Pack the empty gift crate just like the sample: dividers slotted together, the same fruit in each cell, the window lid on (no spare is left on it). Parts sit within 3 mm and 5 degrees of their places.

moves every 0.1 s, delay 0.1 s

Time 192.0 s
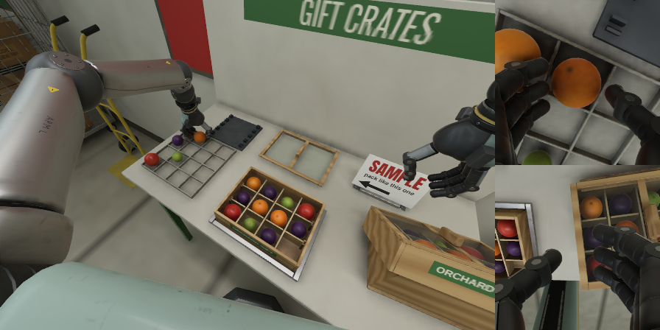C550 R595585312500600500590500456030t500476644i523523646m500523646r477523646e628505246 L445642413500598521597505477051t500535645i523467647m500466647r477467647e421544332

Lt500492498i500502499m500504499r500502499
Lt500489498i500505499m500506499r500505499
Lt500491498m500507499
L499498499t500491499i500505500m500510499r500505500
L499495499m500512499
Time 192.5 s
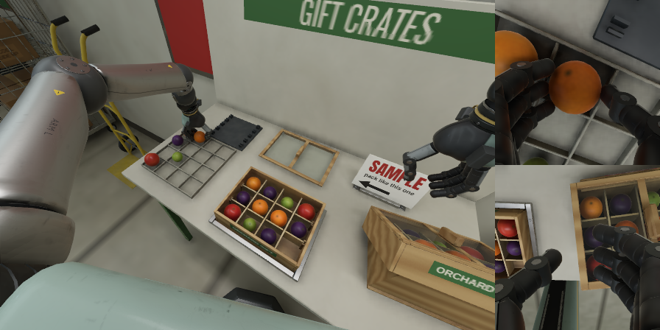C550 R595585312499600500590500456030t500476644i523523646m500523646r477523646e628505246 L445644414500598521597505477048t500531644i523471646m500465647r477471646e421545332

L499486498i500503500m500513498r500503500
L500475498t500490498i500504500m500514498r500503500
L501462497500501500500
L505455492500502500500i500503499r500503499
L514462479499506500500
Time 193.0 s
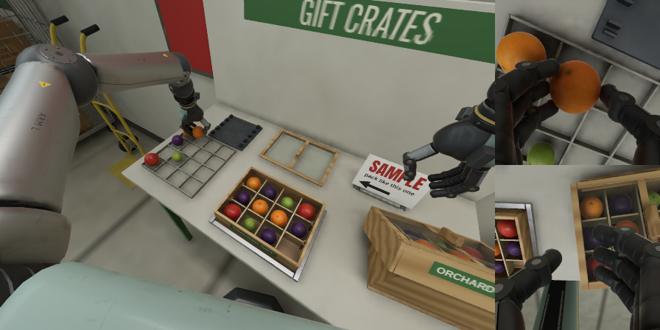C550 R595585312500600500590500456030t500476644i523523646m500523646r477523646e628505246 L445634413500598521597505477046t500530645i523475646m500466647r477474646e420539331

L522475465497509499500
L527487458497511499500
L530495456497512499500
L531499455496513499500
L531499455496513499500
